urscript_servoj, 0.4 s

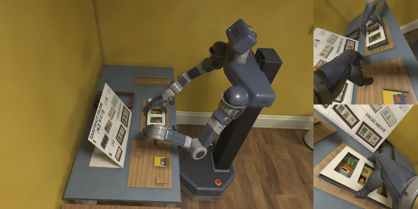R joints 22 40 -75 107 9 -92 61, 455 -10 846, 1 6 -100, 100 1 1, 96, tips 16 -17 120, 21 111 122, 4 109 123, -12 110 121, -28 103 103. L joints 31 39 -14 91 53 -115 -60, 474 243 903, 0 -1 -100, -36 93 -1, 39, tips 15 -10 125, 15 -84 126, 6 -44 74, -10 -41 66, -22 -39 59. Torso joints 536. Base. Camera 480 992 1951, -2 -70 -72, -100 -2 4
servoj([0.3771, 0.6991, -1.3094, 1.8645, 0.1606, -1.6129, 1.0692]) # right
rq_move(0) # right
set_thumb([0.016, -0.017, 0.120]) # right
set_index([0.021, 0.111, 0.122]) # right
set_middle([0.004, 0.109, 0.123]) # right
set_ring([-0.012, 0.110, 0.121]) # right
set_little([-0.028, 0.103, 0.103]) # right
servoj([0.5478, 0.6769, -0.2380, 1.5802, 0.9179, -2.0135, -1.0502]) # left
rq_move(151) # left
set_thumb([0.015, -0.010, 0.125]) # left
set_index([0.015, -0.084, 0.126]) # left
set_middle([0.006, -0.044, 0.074]) # left
set_ring([-0.010, -0.041, 0.066]) # left
set_little([-0.022, -0.039, 0.059]) # left
set_torso([0.536])
set_base([0.000, 0.000, 0.0000])

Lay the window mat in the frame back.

servoj([0.4293, 0.6401, -1.3514, 1.8517, 0.1109, -1.5361, 1.0727]) # right
set_thumb([0.015, -0.013, 0.121]) # right
set_index([0.020, 0.105, 0.124]) # right
set_middle([0.004, 0.107, 0.124]) # right
set_ring([-0.012, 0.106, 0.122]) # right
set_little([-0.021, -0.039, 0.059]) # left
set_base([0.000, 0.000, -0.0001])
